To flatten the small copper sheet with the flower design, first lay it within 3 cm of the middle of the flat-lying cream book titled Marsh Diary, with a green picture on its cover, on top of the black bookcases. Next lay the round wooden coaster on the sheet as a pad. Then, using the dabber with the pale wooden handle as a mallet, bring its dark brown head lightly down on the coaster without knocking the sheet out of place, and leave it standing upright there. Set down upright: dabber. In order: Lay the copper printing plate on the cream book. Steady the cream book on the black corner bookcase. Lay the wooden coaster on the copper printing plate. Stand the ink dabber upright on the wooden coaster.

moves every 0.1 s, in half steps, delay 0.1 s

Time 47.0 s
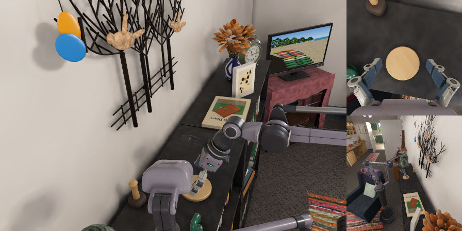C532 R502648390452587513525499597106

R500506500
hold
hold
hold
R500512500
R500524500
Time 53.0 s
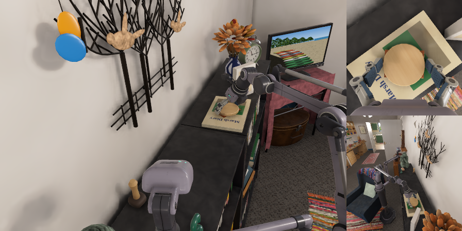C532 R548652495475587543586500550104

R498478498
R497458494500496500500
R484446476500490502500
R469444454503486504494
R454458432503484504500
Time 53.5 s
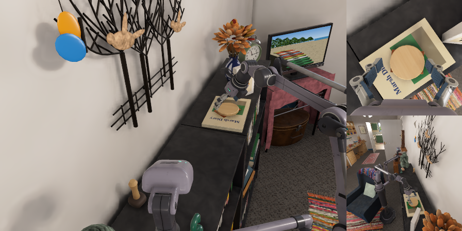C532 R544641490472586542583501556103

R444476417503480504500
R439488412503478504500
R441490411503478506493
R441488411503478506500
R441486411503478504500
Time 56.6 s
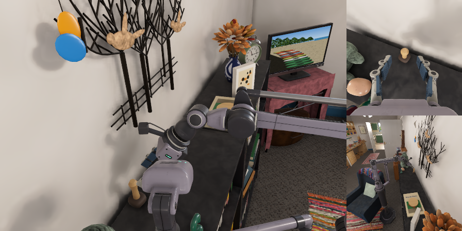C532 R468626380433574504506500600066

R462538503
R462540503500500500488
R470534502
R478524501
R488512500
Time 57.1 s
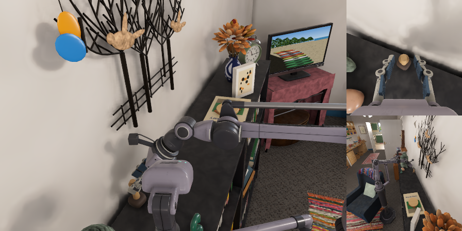C532 R460635381433574504506500600051

hold
hold
R500500500500500500462
hold
hold
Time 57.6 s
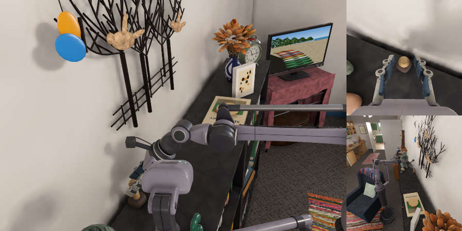C532 R458636381433574504506500600050

hold
hold
hold
R500498500
R502484500
R502466500
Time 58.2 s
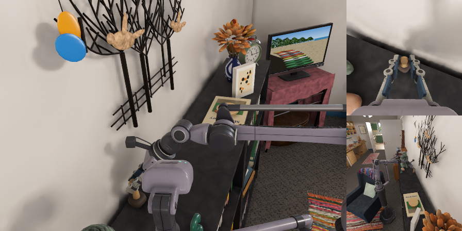C532 R458636381433574504506500600026

R500446500
R500436500
R500456500
R500484500
hold
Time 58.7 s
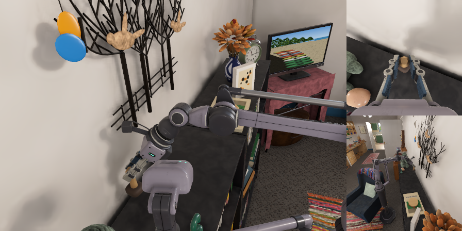C532 R458624381433574504506500600026

hold
R512498516500506500500
R527498535500510500500
R544496556500514500500
R557496573500518500500
R564496582500522500500
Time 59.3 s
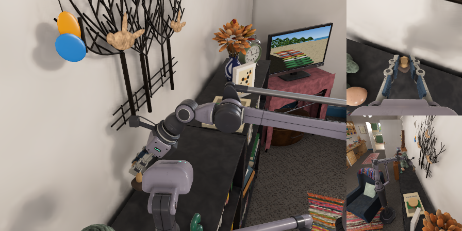C532 R464623388434574508512500599026

R566496583500522500500
R566494583502522500500
R567494585502522498500
R567494585500524498500
R566494583500524500500
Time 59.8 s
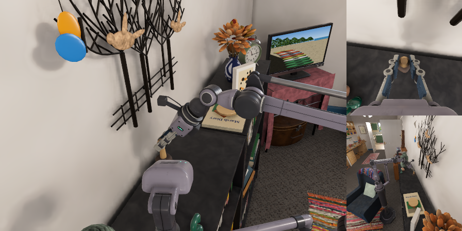C532 R483622412437574522534500594026

R566496583500522500500
R567496585502522500500
R567494585502522500500
R566494583500524500500
R566496583500524500500
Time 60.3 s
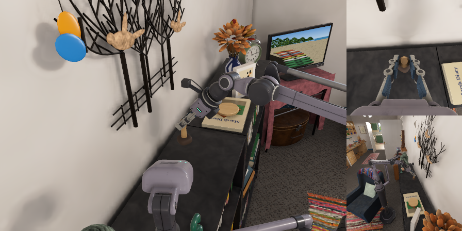C532 R500621433442574534550500586026

R569496585500522498500
R567496585500522498500
R566494583502524500500
R568494583502524500500
R566496583500522500500
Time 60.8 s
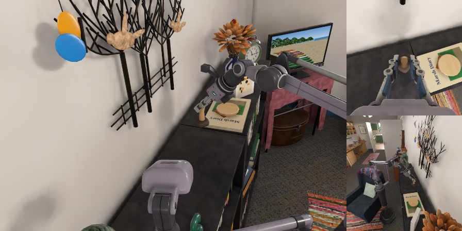C532 R520619457451574546569500572026

R567496585500522500500
R569496585502522500500
R569494585502524500500
R566496583500524500500
R564500578500522498500
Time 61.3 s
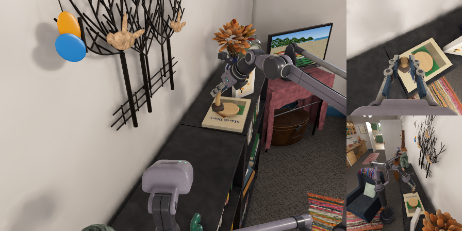C532 R537618478461574554581500558026

R556508569502518498500
R535528546502512500500
R515548518
R503550504
R500542500
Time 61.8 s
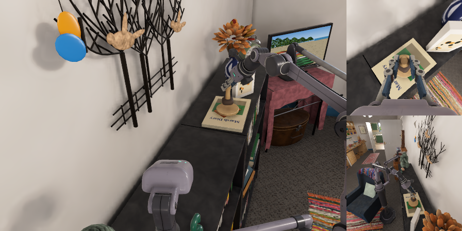C532 R549625493469574559588500547026

R500524498
R500508498
hold
hold
R500506500498500500522
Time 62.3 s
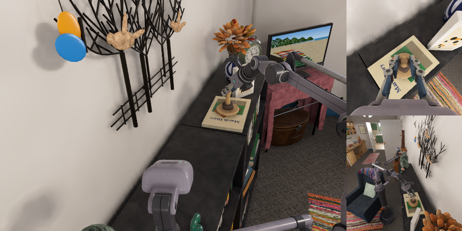C532 R549629493469574560588500547026

hold
hold
hold
R503492492500500500507
R509476480
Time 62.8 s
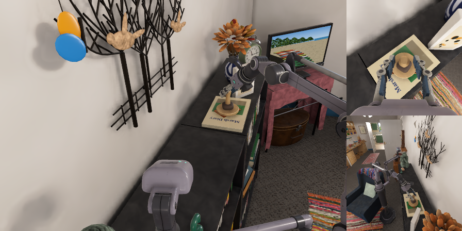C532 R549629492469574559588500547055

R519456465500500500513
R527438452
R530428443500498500515
R532426441
R525442452500500500500
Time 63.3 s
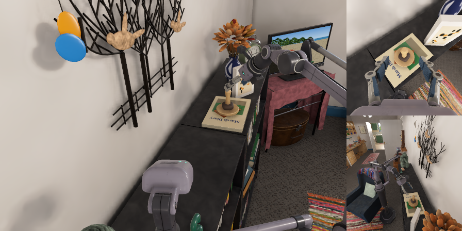C532 R555615481468574559588500547080

R513472476
hold
hold
hold
hold
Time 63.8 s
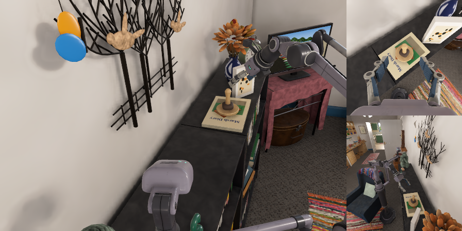C532 R557609476468574559588500547080

hold
hold
hold
hold
hold
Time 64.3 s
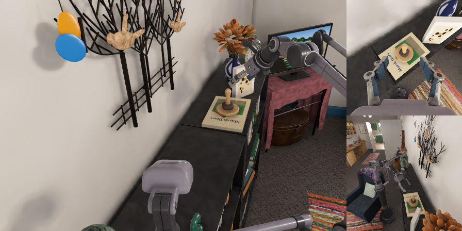C532 R557609476468574559588500547080

done
